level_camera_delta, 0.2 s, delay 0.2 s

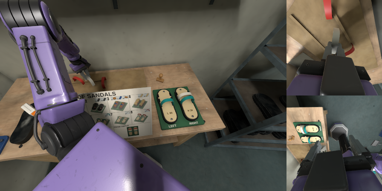R 422 200 89, 0 100 0, 30 0 -95, 94. L -396 538 533, 1 100 0, 61 -1 79, 19. Base. Head 34 55. Camera 650, 0 82 57, 100 0 0

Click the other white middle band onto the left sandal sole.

R501500499500500500500 L604470492499484500481 B500500500 E500500
